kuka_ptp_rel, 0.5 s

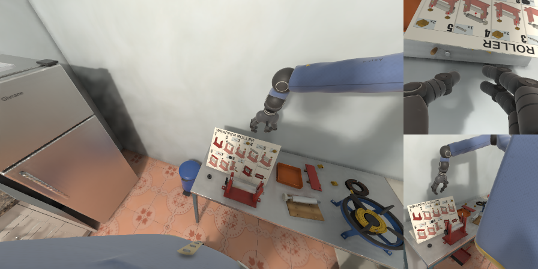R joints 109 25 -116 105 -65 -8 76, 832 -72 324, 33 -1 -94, -5 100 -3, 35, tips 0 -29 177, 15 28 178, -15 28 178. Torso joints 878. Camera 133 26 877, 66 28 -70, 38 -92 0

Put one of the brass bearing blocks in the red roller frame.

PTP_REL {A1 -7.00, A2 -8.78, A3 -0.79, A4 -28.99, A5 -5.46, A6 22.87, A7 5.79}
GRIP(34.7)
